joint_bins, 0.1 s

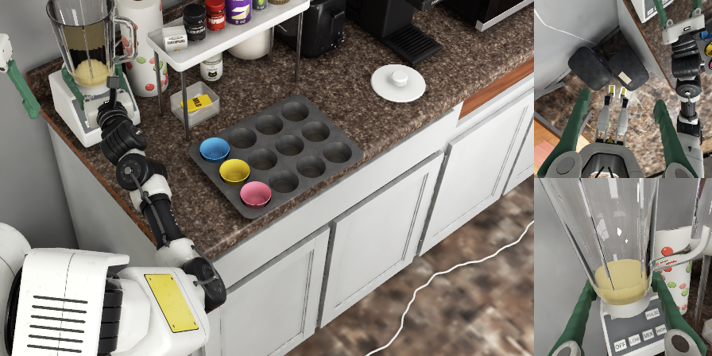R joints 59 19 -37 87 -5 -16 36, 816 -89 211, 87 49 0, 49 -87 0, 101. L joints 156 -4 -106 76 -84 46 166, 514 -8 379, 0 0 -100, 0 -100 0, 124. Torso joints 499. Camera -503 -587 1447, 65 4 -76, 10 -99 3

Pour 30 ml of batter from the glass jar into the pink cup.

119 137 131 143 129 125 129 188 128 128 128 128 128 128 128 255 128
